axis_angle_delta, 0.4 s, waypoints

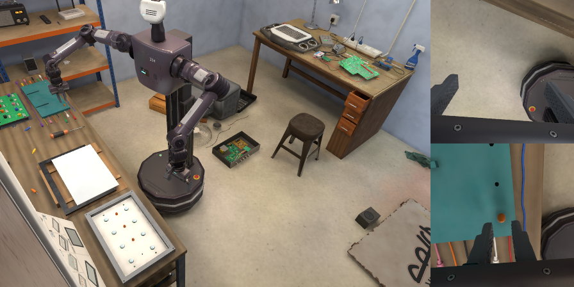R 331 -635 824, 0 0 -100, -96 26 0, 23. L 439 455 897, 0 0 -100, 0 -100 0, 110. Base. Camera 1142 1065 2069, -62 -38 -69, -57 82 7

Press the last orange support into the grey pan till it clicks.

right position: 0.1 -0.2 -3.4; rotation: 0.19 0.21 -0.96 0.5
left position: 0.0 0.0 0.0
base: 0.0 0.0 0.0
